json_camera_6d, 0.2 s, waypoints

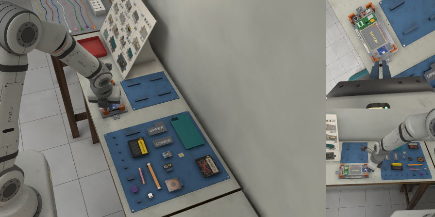R -209 -4 1275, -1 47 88, 100 5 -2, 9. Camera 965, 2 -70 -71
{"arm": {"position": [-0.209, -0.004, 1.275], "rotation": [0.049, -0.880, 0.473, 0.999, 0.047, -0.017], "gripper": 0.009}}

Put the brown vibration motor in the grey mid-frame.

{"arm": {"position": [-0.219, -0.022, 1.300], "rotation": [0.051, -0.882, 0.469, 0.999, 0.049, -0.016], "gripper": 0.008}}
